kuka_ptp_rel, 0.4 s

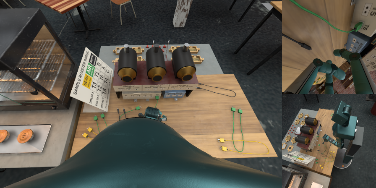R joints 17 -11 113 -2 -100 34, 363 -150 69, 42 -53 -74, 46 -58 67, 34, tips 0 30 106, 20 12 152, -20 11 153. Torso joints 835. Base. Head -3 60. Camera 96 -4 852, 50 -2 -87, -5 -100 0

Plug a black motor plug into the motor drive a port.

PTP_REL {A1 -7.42, A2 -1.17, A3 -0.15, A4 0.80, A5 0.20, A6 21.77}
GRIP(34.2)
